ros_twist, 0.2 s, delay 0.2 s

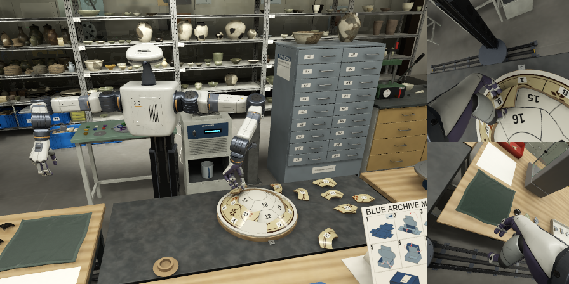R 451 -371 213, -34 0 -94, 94 0 -34, 46, tips 15 16 124, 24 77 125, 7 78 125, -10 40 66, -22 39 60. L 371 485 94, 31 31 -90, 62 65 44, 34, tips 15 -21 124, 24 -69 125, 7 -72 125, -10 -42 56, -22 -42 51. Base. Camera 1574 472 849, -91 -8 -40, -8 100 -2

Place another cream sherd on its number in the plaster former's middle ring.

right_twist: {linear: {x: 0.000, y: 0.000, z: 0.000}, angular: {x: 0.00, y: 0.00, z: 0.00}}
right_gripper: {position: 0.046}
right_thumb: {thumb_x: 0.000, thumb_y: 0.000, thumb_z: 0.000}
right_index: {index_x: 0.000, index_y: 0.000, index_z: 0.000}
right_middle: {middle_x: 0.000, middle_y: 0.000, middle_z: 0.000}
right_ring: {ring_x: 0.000, ring_y: 0.000, ring_z: 0.000}
right_little: {little_x: 0.000, little_y: 0.000, little_z: 0.000}
left_twist: {linear: {x: 0.020, y: -0.008, z: -0.011}, angular: {x: -0.04, y: 0.00, z: 0.17}}
left_gripper: {position: 0.020}
left_thumb: {thumb_x: 0.000, thumb_y: 0.000, thumb_z: 0.000}
left_index: {index_x: 0.000, index_y: 0.000, index_z: 0.000}
left_middle: {middle_x: 0.000, middle_y: 0.000, middle_z: 0.000}
left_ring: {ring_x: 0.000, ring_y: 0.000, ring_z: 0.000}
left_little: {little_x: 0.000, little_y: 0.000, little_z: 0.000}
cmd_vel: {linear: {x: 0.000, y: 0.000}, angular: {z: 0.00}}
